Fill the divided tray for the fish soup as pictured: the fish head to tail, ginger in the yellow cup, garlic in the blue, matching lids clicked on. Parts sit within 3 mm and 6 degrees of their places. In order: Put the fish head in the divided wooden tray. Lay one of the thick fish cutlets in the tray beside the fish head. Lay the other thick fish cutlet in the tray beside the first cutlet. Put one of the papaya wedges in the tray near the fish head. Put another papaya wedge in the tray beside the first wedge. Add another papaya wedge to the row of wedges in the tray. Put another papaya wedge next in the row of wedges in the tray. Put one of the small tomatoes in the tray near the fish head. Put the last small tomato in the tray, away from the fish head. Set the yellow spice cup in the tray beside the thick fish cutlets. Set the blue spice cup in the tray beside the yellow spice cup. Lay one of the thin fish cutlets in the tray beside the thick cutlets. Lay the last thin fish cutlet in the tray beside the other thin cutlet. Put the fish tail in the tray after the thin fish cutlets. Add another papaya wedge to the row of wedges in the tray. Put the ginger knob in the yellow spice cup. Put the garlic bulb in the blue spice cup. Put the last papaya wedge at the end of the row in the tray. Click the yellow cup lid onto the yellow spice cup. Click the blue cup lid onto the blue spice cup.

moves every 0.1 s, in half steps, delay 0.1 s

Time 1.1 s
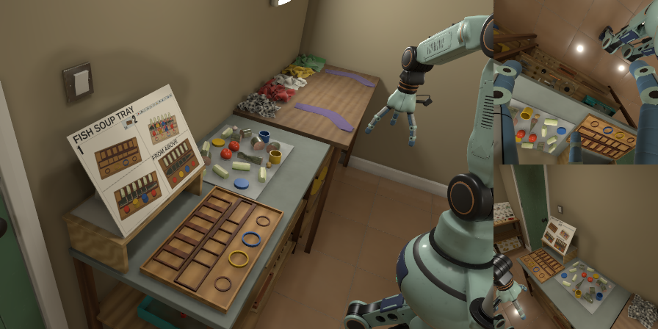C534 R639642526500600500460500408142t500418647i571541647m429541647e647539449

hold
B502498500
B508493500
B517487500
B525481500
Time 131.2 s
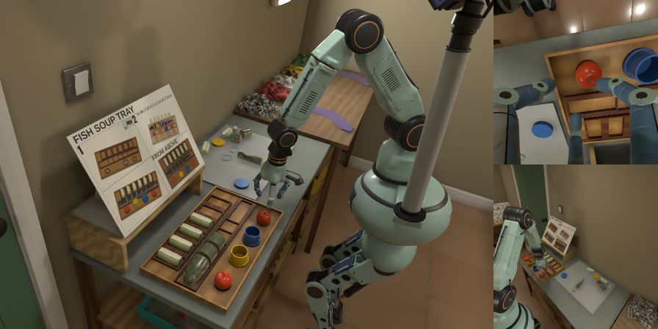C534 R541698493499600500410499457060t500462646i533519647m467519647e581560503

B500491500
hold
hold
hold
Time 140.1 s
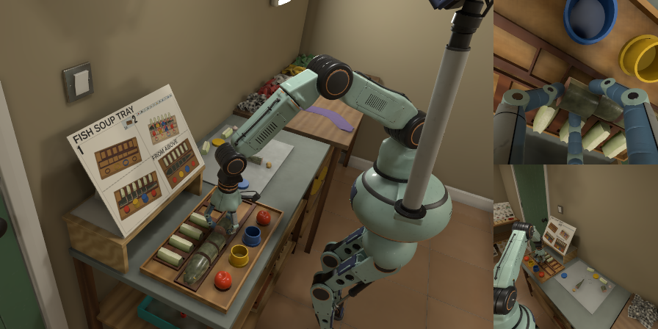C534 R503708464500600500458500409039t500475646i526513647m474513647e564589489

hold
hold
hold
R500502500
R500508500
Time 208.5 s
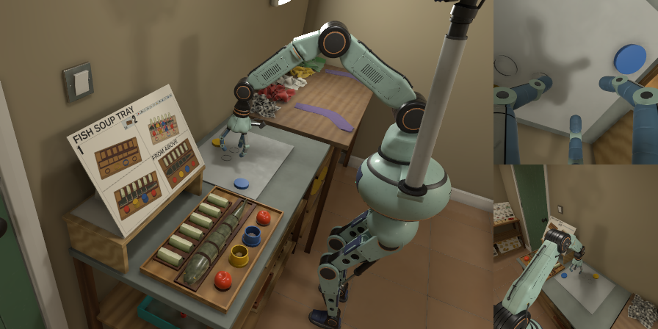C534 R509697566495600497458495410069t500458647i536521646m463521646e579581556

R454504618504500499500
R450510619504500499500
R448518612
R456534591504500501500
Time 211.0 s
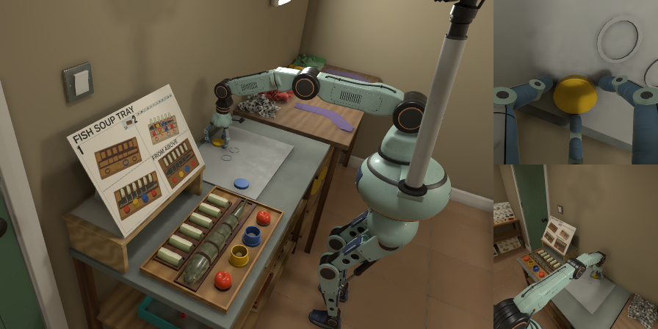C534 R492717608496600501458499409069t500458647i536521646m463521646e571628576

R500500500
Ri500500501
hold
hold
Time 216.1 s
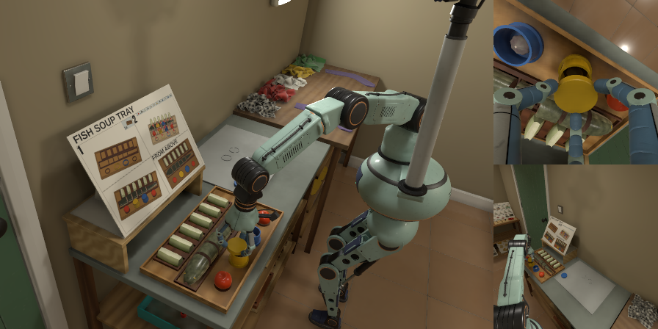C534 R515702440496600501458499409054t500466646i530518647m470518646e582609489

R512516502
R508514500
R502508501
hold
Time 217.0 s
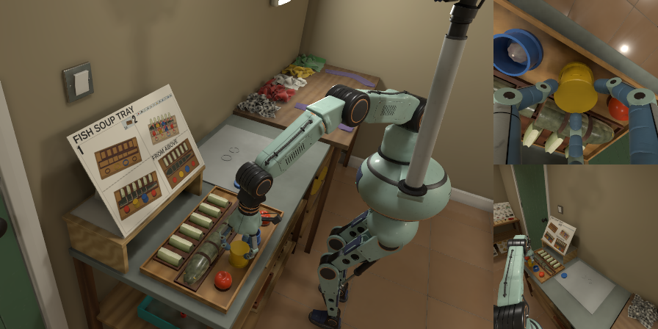C534 R517706441495600501458499409054t500466646i530518647m470518646e582608489

R500510500500502500500
R500512500
R500512500
R500500500
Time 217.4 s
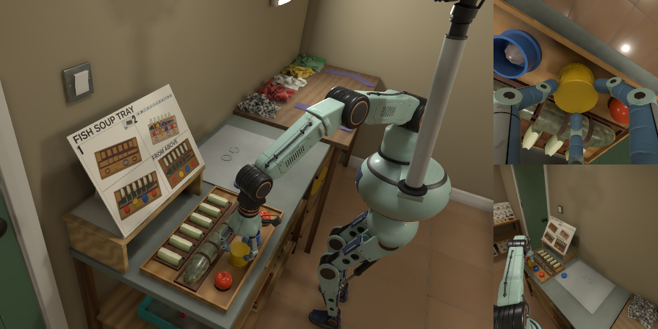C534 R517707440495600502458499409053t500466646i530517646m470518646e582609488

hold
Rt500508498i489494497m507495498
hold
hold
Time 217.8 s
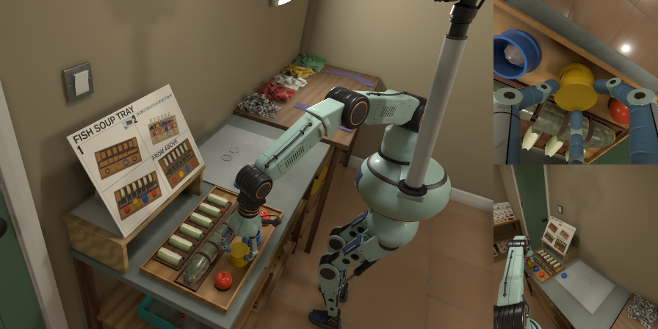C534 R517707440495600502458500409050t500467646i529517646m473517646e582609488

Ri491493498
Ri490492497m509495497
Rt500510497i488490496m512494496
R500502500t500511497i487490495m512493496
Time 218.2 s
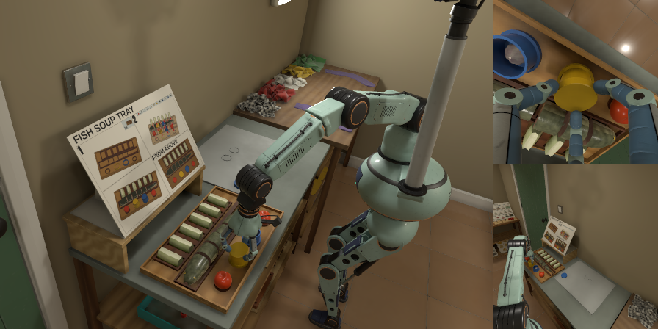C534 R517707440495600502458499409050t500467646i528518646m472517646e582609488

R500504500
hold
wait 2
R498502499
R496502501
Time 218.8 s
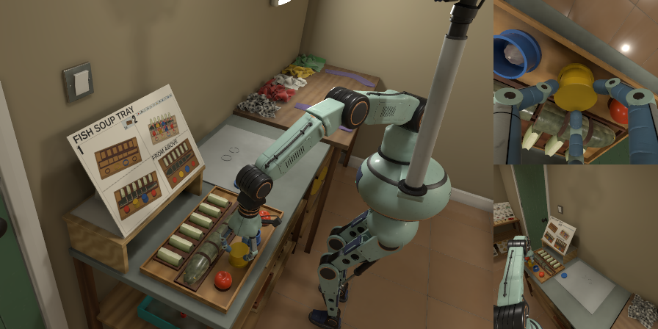C534 R517707440495600501458499409050t500467646i528517646m473517646e582609488

R494504500
R494504500
hold
R498502499
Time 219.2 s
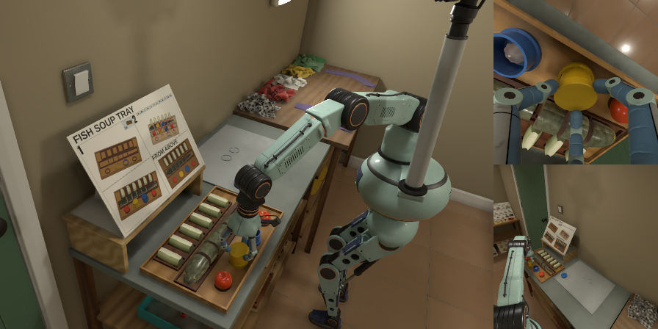C534 R516707440496600502458500409050t500466646i529516646m473516646e582610488

hold
hold
hold
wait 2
R494502500m510492496
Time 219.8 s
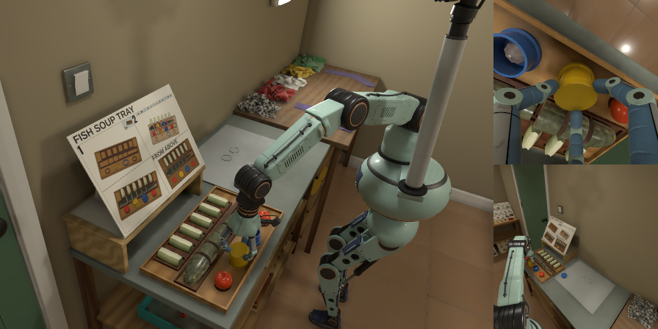C534 R516707440496600502458500409050t500467646i529516646m473517646e582610488

hold
hold
R498504499
hold
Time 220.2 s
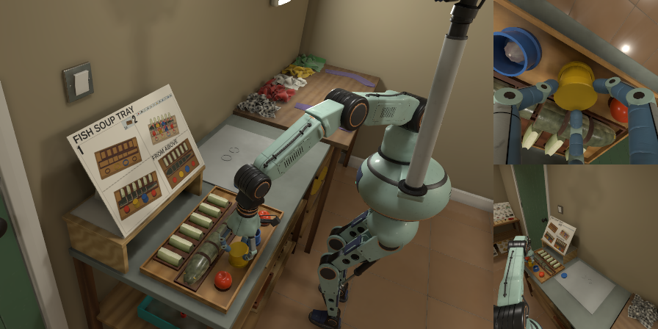C534 R516707440496600502458500409050t500466646i529516646m474516646e582610488

hold
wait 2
R499504502
R503504503i487491496m509491497
R504504501
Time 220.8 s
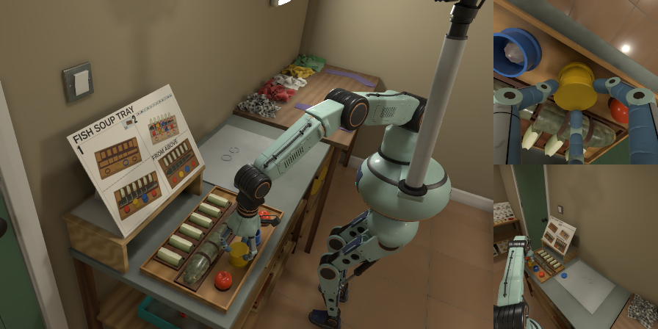C534 R516707441496600502458500409050t500466646i529516646m474516646e582610488

hold
hold
R499506502
R498508501
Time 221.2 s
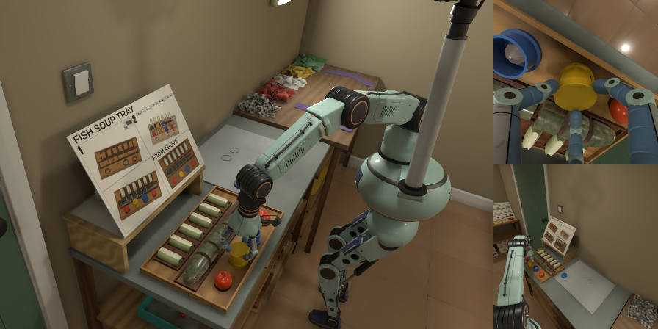C534 R517707441495600501458499409050t500466646i529516646m473516646e582609489

R496510501
R502502501
hold
hold
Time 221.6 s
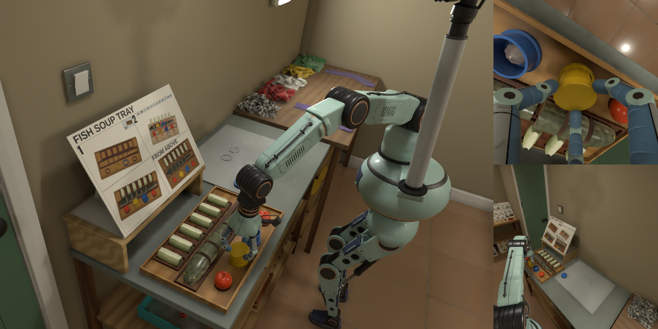C534 R517707441495600501458499409050t500466646i529516646m473516647e582609488

hold
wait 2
R501504502
hold
hold
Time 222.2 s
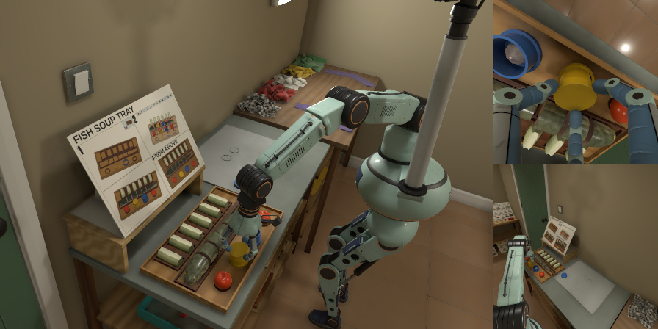C534 R517707441495600501458499409050t500466646i528516646m472516647e582608489

Ri489489495
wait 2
R500504500
R498504499
R496504501
R494504500
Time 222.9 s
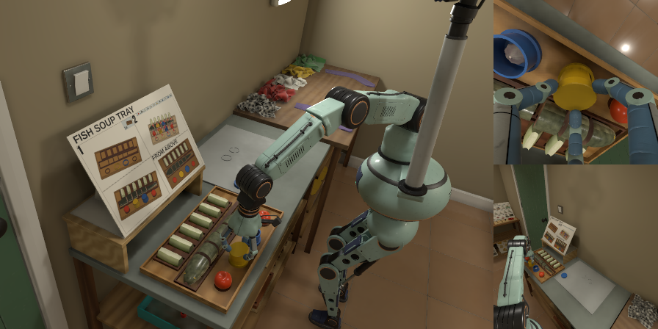C534 R517707441495600501458499409049t500466646i529516646m473515647e582609488

R494506500i489490496m509493496
hold
R500500500
hold
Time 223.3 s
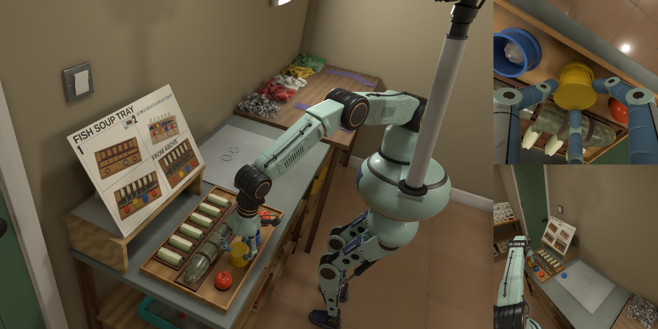C534 R516707441495600502458500409050t500466646i529515646m473515646e582610488

R498502499
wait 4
R498504499
R498506499
Ri488491496m507493496
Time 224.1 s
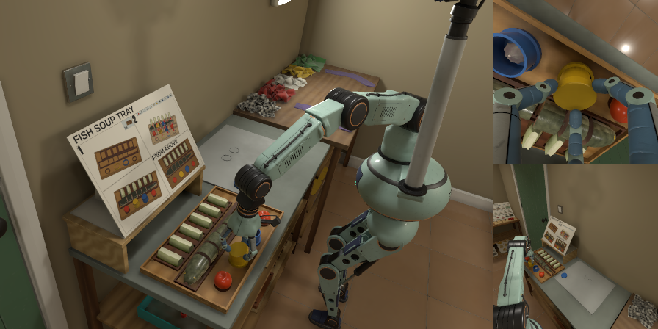C534 R516707440495600502458500409050t500466646i529515646m473515646e582610488

hold
hold
R498504501
R500502500
R500504500
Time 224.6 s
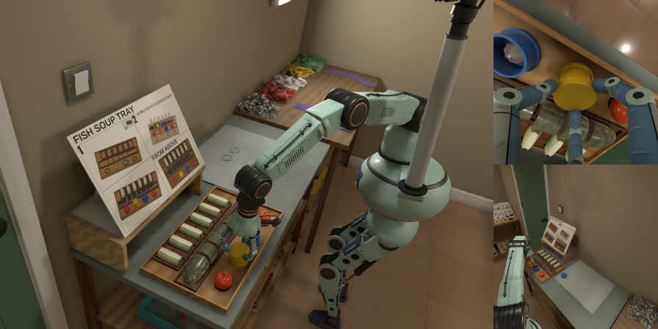C534 R516707440495600502458500409050t500466646i529515646m473515646e582610488

R500506500
hold
R500508500
R498508499
R498504499
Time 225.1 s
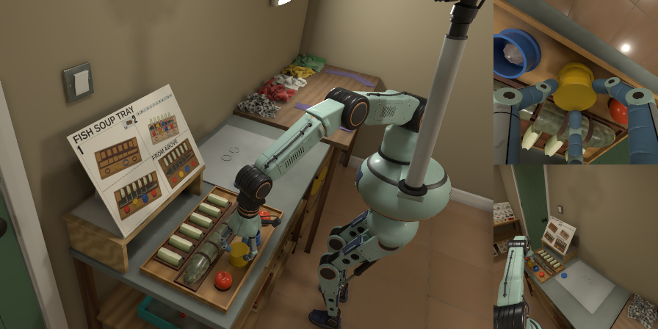C534 R516707440495600502458499409050t500466646i529516646m472515646e582610488

R500504500
R500506500
hold
R500508500
R500510500
R498508499
R498506501
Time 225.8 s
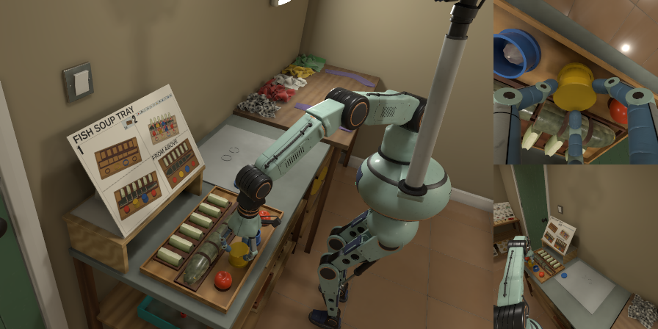C534 R517707440495600502458499409050t500466646i529515646m472515645e582610488

hold
R499506502
hold
hold
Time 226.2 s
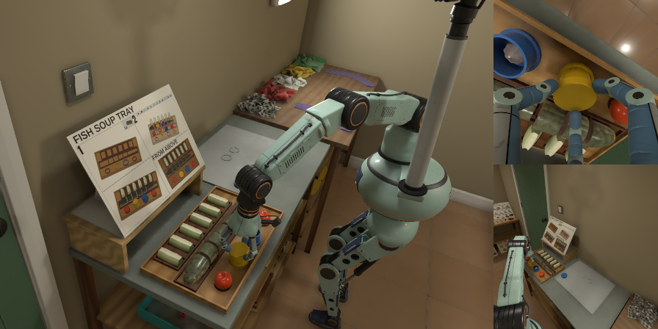C534 R517707440495600502458499409050t500466646i529516646m472515645e582610488

Rt501513496i489490496m507492497
hold
R499504504
R499504502
R499506502
R500508500
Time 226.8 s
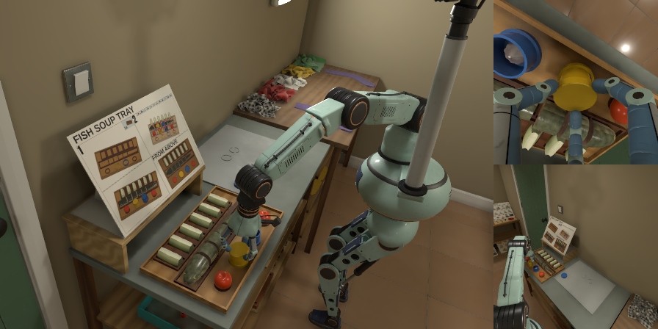C534 R517707441495600501458499409050t500466646i529516646m472516646e582609488

hold
R499508502
R499506504
R501504502
R502506501
hold
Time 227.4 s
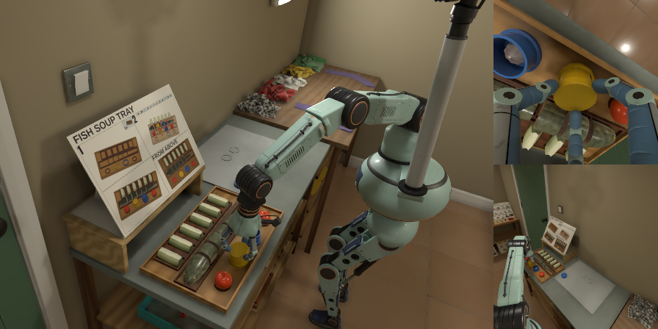C534 R517707441495600501458499409050t500466646i529516646m472516646e582609489

R500508500
hold
hold
R502506501
hold
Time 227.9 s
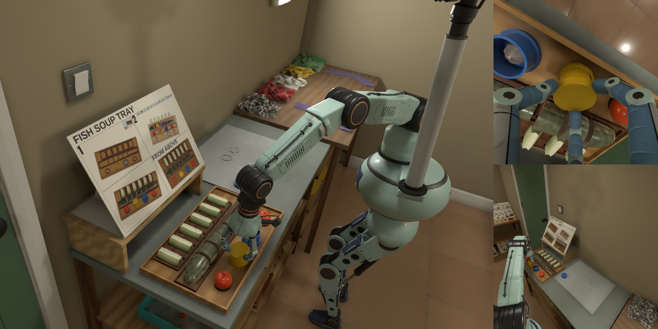C534 R517707440495600501458499409050t500466646i529516646m472515645e582609488

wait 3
R500508500
R501506498
R501504496
R501504498
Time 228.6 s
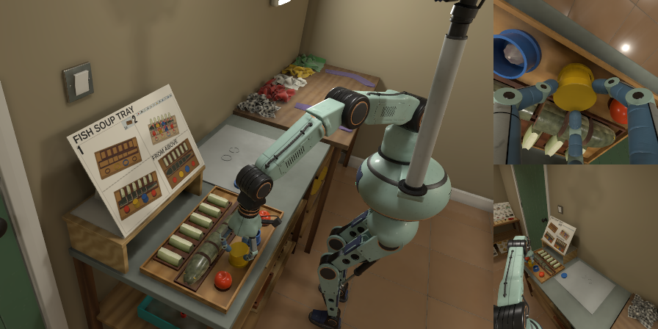C534 R517707440495600501458499409050t500466646i529516646m472515646e582609488

R499502498
R497502497
hold
R496500499
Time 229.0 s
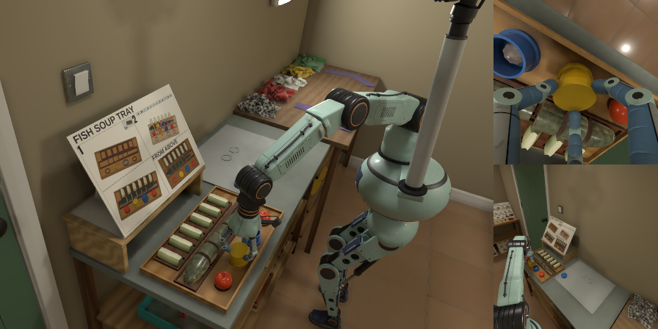C534 R517707440495600502458500409050t500466646i528515646m472515646e582610488

R494500498
R494504498
R496506499
R501508498
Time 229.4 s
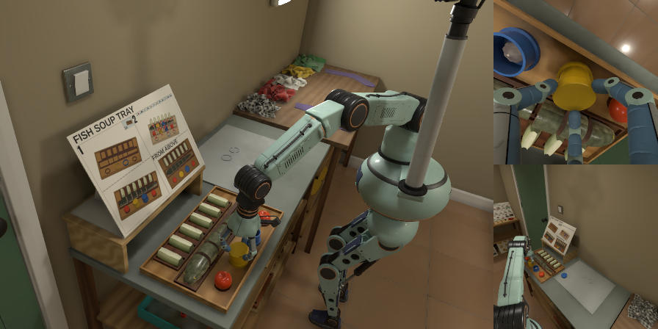C534 R516707440495600502458500409050t500465646i529515646m472514646e582611488

Rm506494498
R500508500
hold
hold
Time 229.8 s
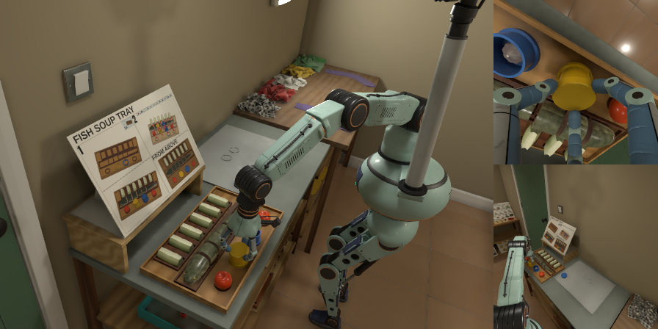C534 R516707440495600502458500409050t500465646i529515646m472514646e582610488

hold
R494504500
R493504502
R493504502
R498502501
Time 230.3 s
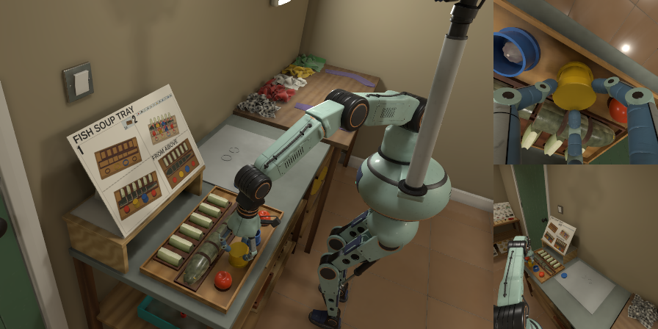C534 R516707440495600502458500409050t500465646i529515646m472514646e582611488

R499504502
R500506500
R500508500
hold
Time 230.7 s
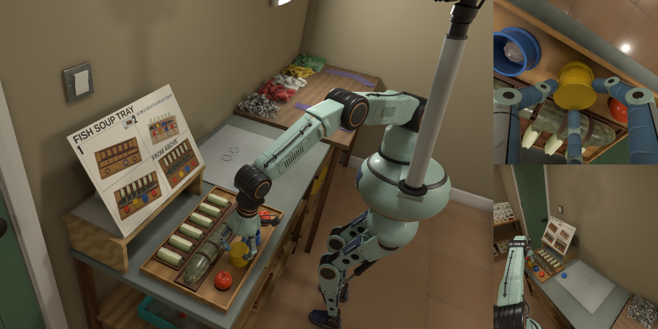C534 R516707440495600501458499409049t500466646i529515646m472513646e582610488

hold
R497506503i488490496m507496498
R498506506
R498504506
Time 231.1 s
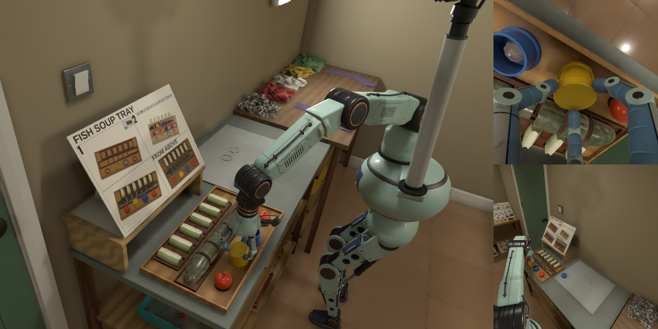C534 R516707440495600501458499409049t500466646i530515646m473514646e582610488

R499502504
hold
R500506500
hold
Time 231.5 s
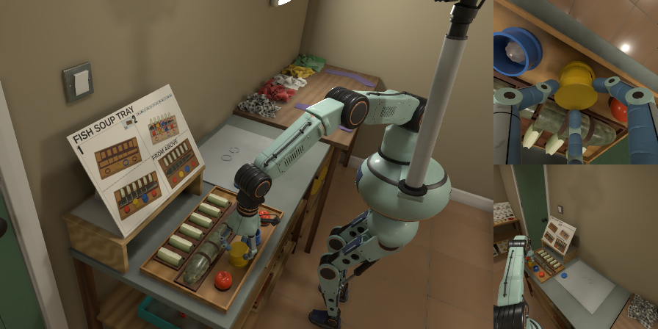C534 R516707441495600501458499409049t500467646i530515646m473514646e582609489

R499508502
R499508502
R501508502
R503506503
R503504505
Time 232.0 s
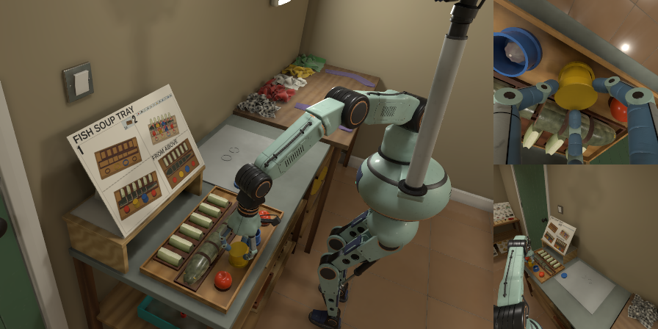C534 R516707441495600501458499409049t500467646i530515647m473514646e582609489

R503504505
R506502502
hold
R502502501t501512496i486489494
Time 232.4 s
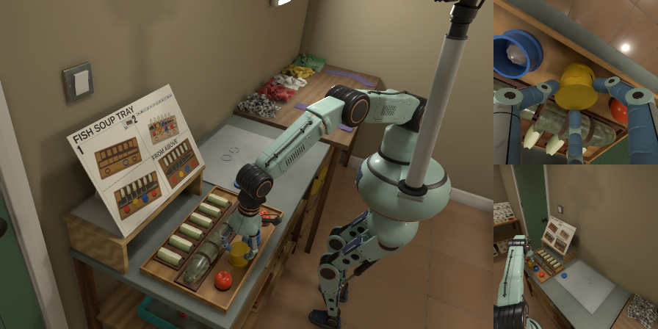C534 R517707441495600501458499409049t500467646i530516647m473515646e582608489

R502500499
R501502496
R501506498i487488495m508496498
hold
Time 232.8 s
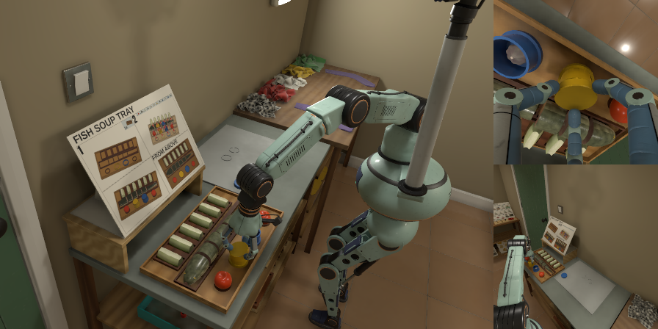C534 R517707441495600501458499409046t500468646i528516646m475512645e582608489

Ri488487495m503500500
hold
R501504496
hold
hold
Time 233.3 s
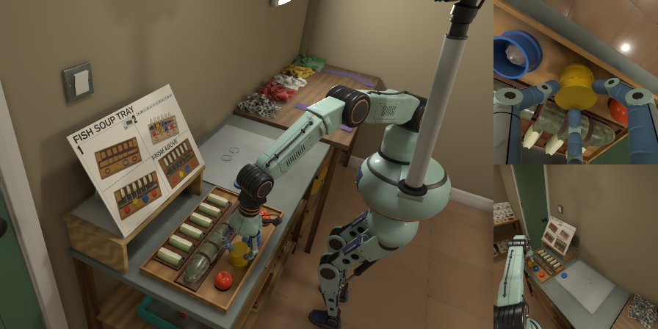C534 R517707440495600501458499409045t500468646i528516646m475512645e582608488

R501502498i488486494m504501499
hold
R501502498
R499500498m502501500
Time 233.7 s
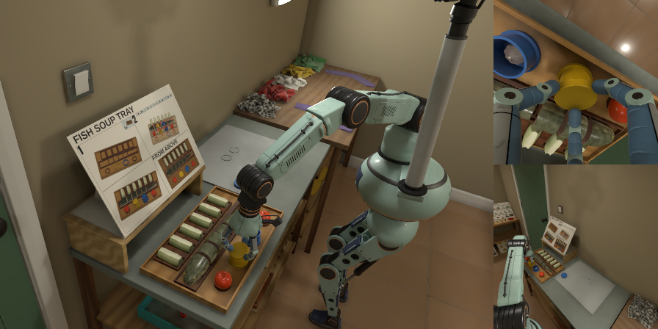C534 R517707440495600501458499409045t500468646i528516646m476512644e582608488

R497502497
R496504499
R498506499t501510497
R501506498
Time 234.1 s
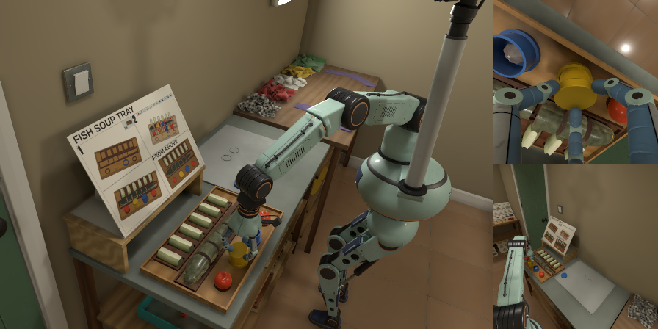C534 R517707440495600502458500409044t500468646i528516646m478513644e582609488

hold
R499504498
R495502496m500502501
R497502497
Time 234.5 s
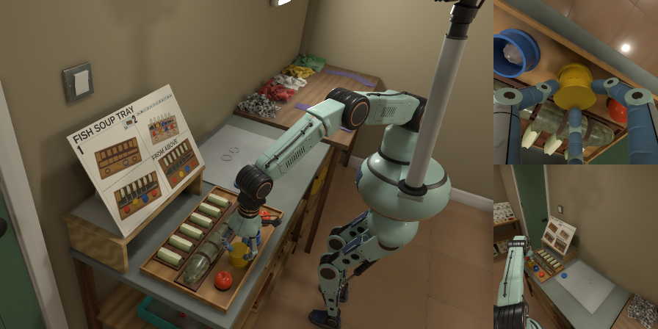C534 R517707440495600502458499409044t500467646i528515646m478512644e582610488

hold
R496500499
R496502501
R498504501i488489495m507495497
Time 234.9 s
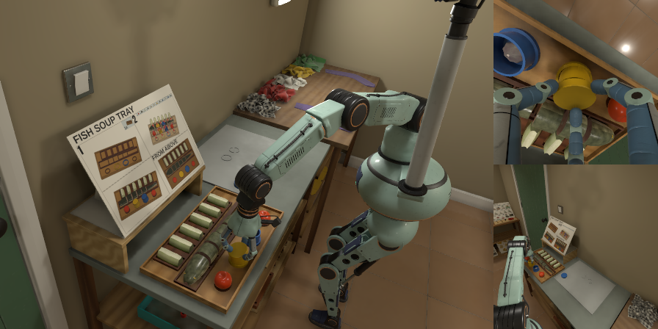C534 R516707440495600502458500409045t500466646i527515646m477514645e582610488

R500506500
Ri490489496m502497499
R498508499i490488495m499500501
R496506499
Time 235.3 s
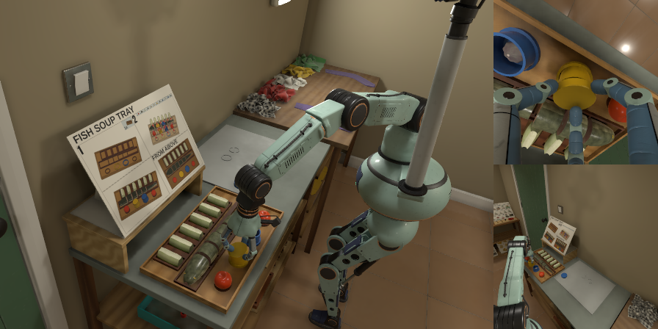C534 R516707440495600502458500409042t500466646i527515646m481511643e582610488

R494504500
R498504501
R502506501
hold
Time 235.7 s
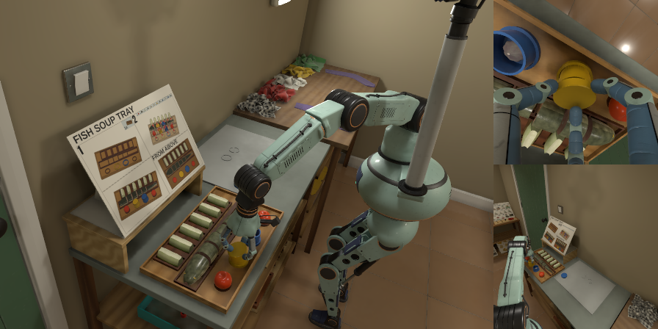C534 R516707440495600502458499409043t500466646i528514646m480512644e582610488

R500508500
hold
hold
R495504503
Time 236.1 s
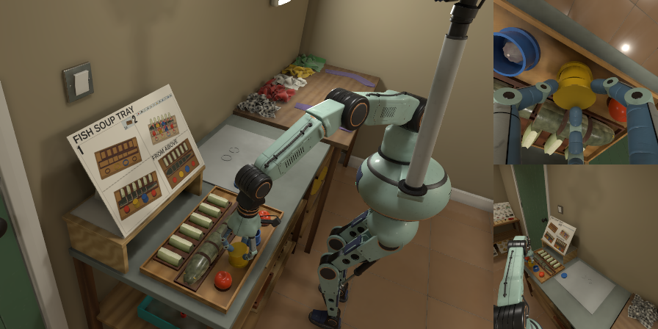C534 R516707440495600501458499409043t500466646i528514646m480512643e582610488

R493504502
R495502503
R497502503i490489496m498500501
Rt500513496i489491496m504497498
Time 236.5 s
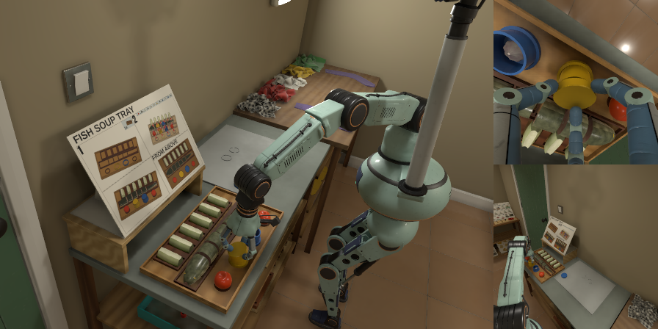C534 R516707440495600502458499409043t500466646i528514646m480512644e582610488

R499504502i490490496m501499499
R499506502i489491496m505498498
R500506500i489489495m499501500
hold
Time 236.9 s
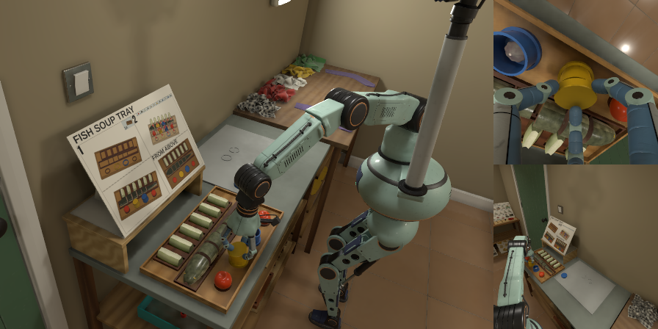C534 R516707440495600501458499409042t500467646i529515646m481511643e582610488

R497504503
R494502505
hold
R499502504i488490496m503498499
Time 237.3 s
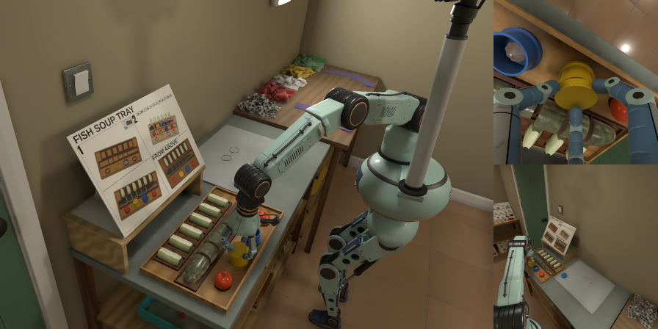C534 R516707441495600501458499409042t500468646i529515646m481511643e582610489

R497500503
R498502501i489489496m500500501
R498506499i488489496m502499500
R500508500
